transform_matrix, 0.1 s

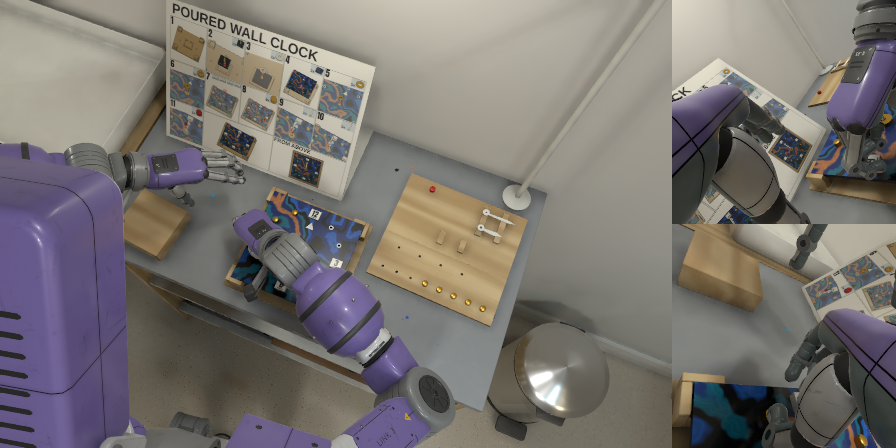R 460 16 43, 8 11 -99, 59 80 13, 13, tips 18 26 110, 17 66 108, 6 43 74, -10 40 66. L 512 100 139, 21 -31 -93, -53 76 -37, 96, tips 15 9 124, 21 -102 125, 4 -102 125, -12 -103 122. Base. Camera 152 -238 1033, 37 10 -92, 28 -96 0
right matrix: -0.804 0.589 0.078 0.460 0.594 0.797 0.109 0.016 0.002 0.134 -0.991 0.043; gripper: 0.013; thumb: 0.018 0.026 0.110; index: 0.017 0.066 0.108; middle: 0.006 0.043 0.074; ring: -0.010 0.040 0.066
left matrix: -0.821 -0.529 0.214 0.512 -0.571 0.761 -0.307 0.100 -0.001 -0.375 -0.927 0.139; gripper: 0.096; thumb: 0.015 0.009 0.124; index: 0.021 -0.102 0.125; middle: 0.004 -0.102 0.125; ring: -0.012 -0.103 0.122
base: 0.000 0.000 0.000

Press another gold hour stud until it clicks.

right matrix: -0.776 0.625 0.084 0.463 0.630 0.769 0.105 -0.013 0.001 0.135 -0.991 0.063; gripper: 0.014; thumb: 0.018 0.026 0.109; index: 0.017 0.065 0.108
left matrix: -0.821 -0.529 0.215 0.512 -0.571 0.761 -0.307 0.100 -0.001 -0.375 -0.927 0.139; thumb: 0.015 0.008 0.124; index: 0.021 -0.102 0.126
base: 0.000 0.000 -0.001
